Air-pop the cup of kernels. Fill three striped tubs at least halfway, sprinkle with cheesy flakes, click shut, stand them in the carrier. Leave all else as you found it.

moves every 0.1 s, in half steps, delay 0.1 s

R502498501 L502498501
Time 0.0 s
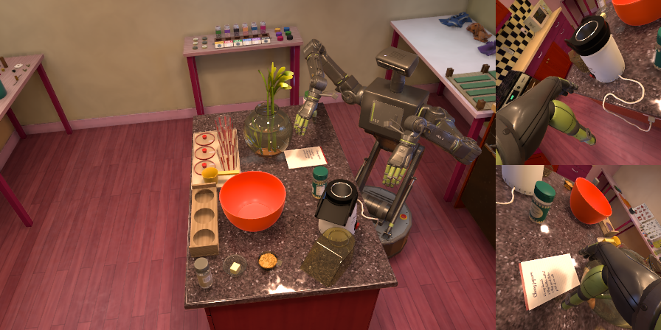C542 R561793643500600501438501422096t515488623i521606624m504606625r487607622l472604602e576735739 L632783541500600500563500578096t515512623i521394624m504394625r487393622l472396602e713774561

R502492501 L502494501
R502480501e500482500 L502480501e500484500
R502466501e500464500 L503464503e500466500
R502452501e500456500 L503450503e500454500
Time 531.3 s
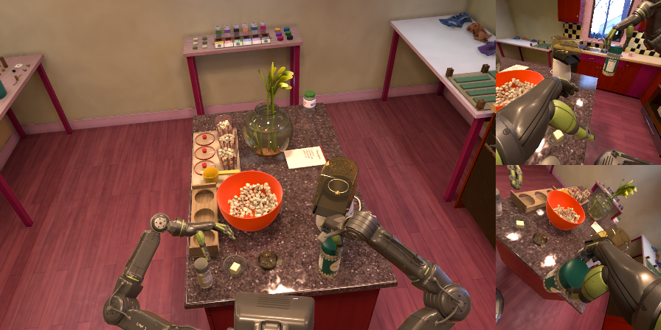C542 R552753436500600500470500595057t515510624i523582625m506582625r490543556l478541551e616743378 L461772451555568452423520440092t515507625i521400625m504400625r488399621l472400604e383781402

B496507495
B496508494
B496509494
B496509494
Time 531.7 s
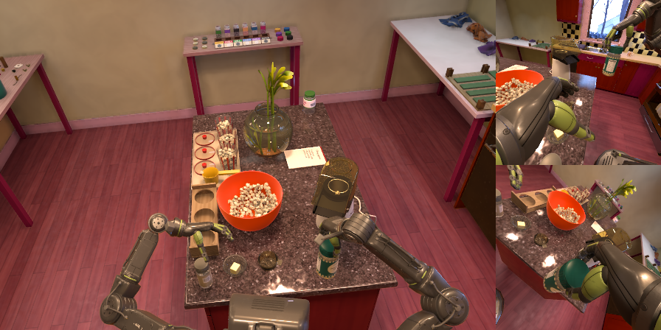C542 R550753434500600500471500596057t515510624i523582625m506582625r490543556l478541551e613743376 L459772450555568451422520441092t515507625i521400625m504400625r488399621l472400604e381781403

B495509494
B495509494
B495509494
B496509494
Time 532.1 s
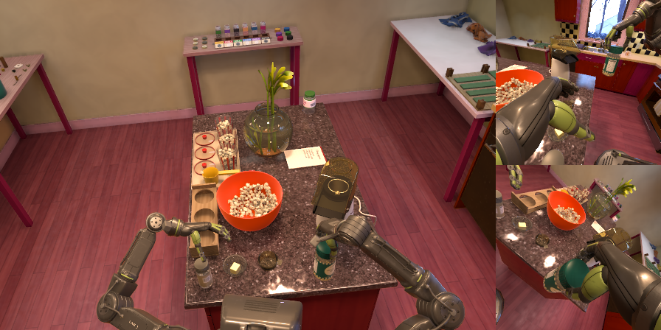C542 R547753432500600500473500596057t515510624i523582625m506582625r490543556l478541551e609743373 L457772450554568450421520442092t515507625i521400625m504400625r488399621l472400604e378781404

B496508495
B497507495
B497506496
B497505497
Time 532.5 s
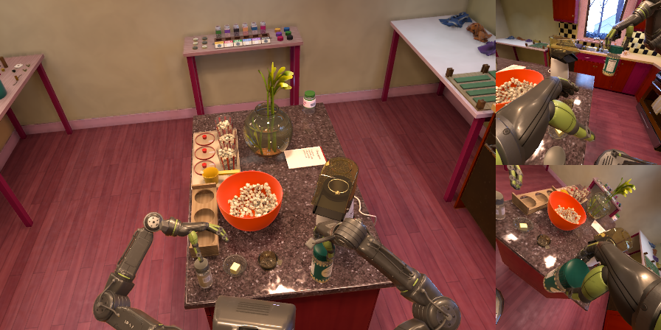C542 R544753431500600500474500597057t515510624i523582625m506582625r490543556l478541551e606743370 L455772450553568449420520443092t515507625i521400625m504400625r488399621l472400604e375781405

B498504498
B499502498
hold
B500501499
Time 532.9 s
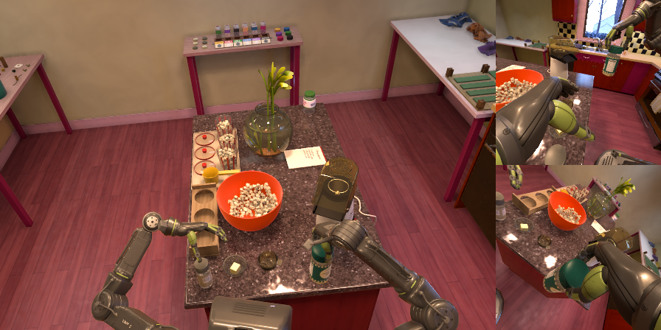C542 R543753430500600500475500597057t515510624i523582625m506582625r490543556l478541551e604743369 L454772450553568449420520444092t515507625i521400625m504400625r488399621l472400604e374781406

B499502499
B498503498
B498504497
B497506496
